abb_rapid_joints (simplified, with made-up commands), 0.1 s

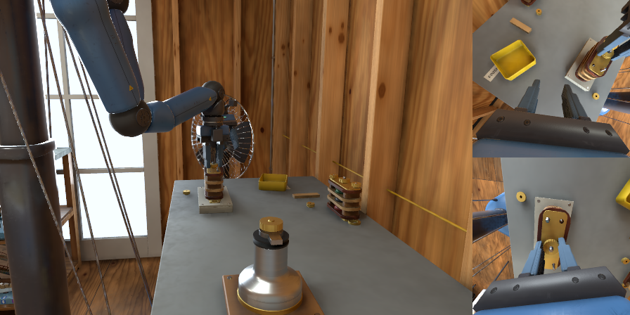R joints -48 17 89 0 -106 121, 387 119 987, 0 0 -100, 96 28 0, 30. L joints 30 5 103 37 -108 95, 461 290 1014, 23 -52 -82, -91 -41 0, 45. Torso joints 832. Base. Camera 312 -972 1227, 13 97 -20, 99 -14 0
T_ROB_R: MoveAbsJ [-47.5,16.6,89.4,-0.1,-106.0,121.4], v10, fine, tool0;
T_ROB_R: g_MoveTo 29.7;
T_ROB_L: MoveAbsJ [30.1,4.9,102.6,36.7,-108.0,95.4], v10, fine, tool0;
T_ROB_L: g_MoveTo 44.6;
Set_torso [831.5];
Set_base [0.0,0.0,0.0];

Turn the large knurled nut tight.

T_ROB_R: MoveAbsJ [-47.5,16.6,89.3,0.0,-106.0,146.4], v10, fine, tool0;
T_ROB_R: g_MoveTo 15.6;
Set_base [-0.1,0.1,0.0];
